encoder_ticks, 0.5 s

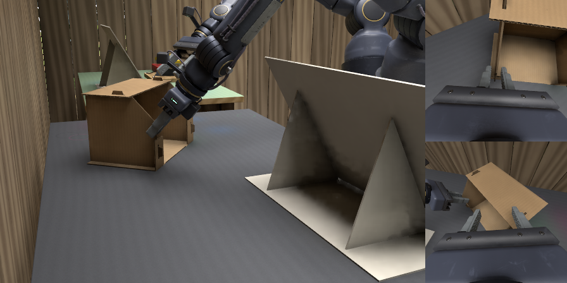R joints 0 55 20 91 23 -7 114, 647 29 204, 63 52 -57, 64 -77 1, 70. L joints 12 54 2 87 36 -2 111, 664 228 95, 63 -16 -76, -25 -97 0, 22. Torso joints 569. Base. Camera 522 1200 351, 1 -96 -28, -100 -1 0
2051,2670,2276,3079,2310,1966,3343,70,2184,2667,2075,3041,2454,2030,3313,22,569,0,0,2048

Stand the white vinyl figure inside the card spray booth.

2149,2598,2280,3209,2274,1829,3440,80,2264,2598,2147,3146,2417,1995,3292,70,569,0,0,2048
